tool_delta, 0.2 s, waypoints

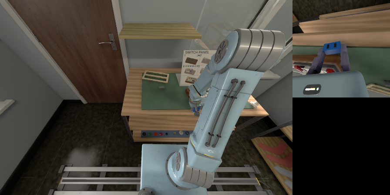R 334 588 381, 22 97 -4, -97 22 -6, 41. Base. Camera 637, 0 77 64, 100 0 0

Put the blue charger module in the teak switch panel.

R493526492512522474491 B500500500
